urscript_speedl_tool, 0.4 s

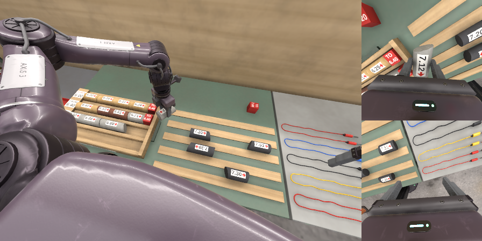R 485 396 87, 0 100 0, 90 0 -44, 110. L -76 541 404, 0 100 0, 63 0 -78, 47. Base. Head 26 57. Camera 653, 0 84 54, 100 0 0

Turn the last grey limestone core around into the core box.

speedl(in_tool([0.000, 0.000, 0.000, 0.00, 0.00, 0.00]), a=5) # right
rq_move(0) # right
speedl(in_tool([-0.086, -0.033, 0.000, 0.00, 0.00, -1.13]), a=5) # left
rq_move(186) # left
set_base([0.000, 0.000, 0.000])
set_head([0.00, 0.00])
